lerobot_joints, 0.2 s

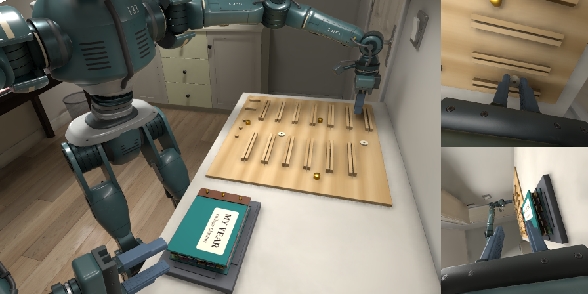R joints 80 41 -122 50 19 78 -37, 557 -209 105, 7 99 -14, 5 -14 -99, 40. L joints 89 56 -117 39 -67 72 7, 504 592 46, 1 -1 -100, -46 89 -1, 19. Torso joints 423. Base. Camera 863 -327 521, -63 54 -56, 68 73 -6
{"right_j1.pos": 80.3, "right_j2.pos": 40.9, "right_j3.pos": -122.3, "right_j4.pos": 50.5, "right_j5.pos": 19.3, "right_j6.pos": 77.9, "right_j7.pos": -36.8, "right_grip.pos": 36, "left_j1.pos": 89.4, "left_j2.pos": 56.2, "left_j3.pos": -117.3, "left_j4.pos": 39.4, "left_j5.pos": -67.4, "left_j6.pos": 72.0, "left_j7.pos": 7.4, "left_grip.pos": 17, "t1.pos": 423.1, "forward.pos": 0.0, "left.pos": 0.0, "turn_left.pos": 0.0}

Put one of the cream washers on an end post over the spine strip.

{"right_j1.pos": 80.2, "right_j2.pos": 40.9, "right_j3.pos": -122.3, "right_j4.pos": 50.4, "right_j5.pos": 19.3, "right_j6.pos": 78.0, "right_j7.pos": -36.8, "right_grip.pos": 36, "left_j1.pos": 96.4, "left_j2.pos": 60.2, "left_j3.pos": -119.2, "left_j4.pos": 55.7, "left_j5.pos": -73.1, "left_j6.pos": 72.1, "left_j7.pos": 19.6, "left_grip.pos": 0, "t1.pos": 423.1, "forward.pos": 0.0, "left.pos": 0.0, "turn_left.pos": 0.0}
